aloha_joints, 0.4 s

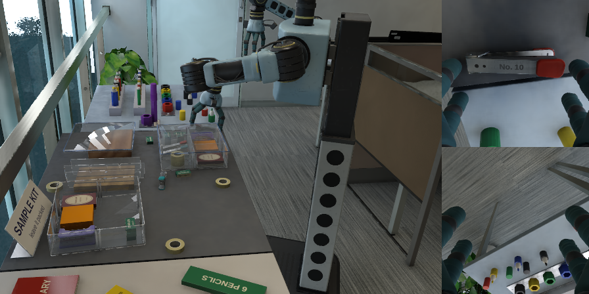R joints 118 107 -89 135 105 -115 -48, 271 -389 1061, 0 0 -100, 17 98 0, 90, tips 19 -53 131, 19 53 131, -19 53 131, -19 -53 131. L joints 76 4 -99 95 -115 86 114, 386 -61 830, 16 6 -98, 92 35 17, 97, tips 19 57 131, 19 -57 131, -19 -57 131, -19 56 131. Torso joints 683. Base. Camera -32 1424 1451, 21 -88 -42, -97 -25 4
[1.321, 0.071, -1.724, 1.652, -1.999, 1.494, 1.996, 0.87, 0.019, 0.057, 0.131, 0.019, -0.057, 0.131, -0.019, -0.057, 0.131, -0.019, 0.056, 0.131, 2.056, 1.866, -1.549, 2.360, 1.834, -2.011, -0.845, 0.81, 0.019, -0.053, 0.131, 0.019, 0.053, 0.131, -0.019, 0.053, 0.131, -0.019, -0.053, 0.131, 0.683, 0.000, 0.000, 0.000]

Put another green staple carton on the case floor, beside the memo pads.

[1.378, 0.083, -1.659, 1.698, -1.936, 1.564, 1.997, 0.87, 0.019, 0.056, 0.131, 0.019, -0.057, 0.131, -0.019, -0.056, 0.132, -0.019, 0.056, 0.132, 2.056, 1.866, -1.549, 2.360, 1.834, -2.011, -0.845, 0.81, 0.019, -0.053, 0.131, 0.019, 0.053, 0.131, -0.019, 0.053, 0.131, -0.019, -0.054, 0.131, 0.683, 0.000, 0.000, 0.001]
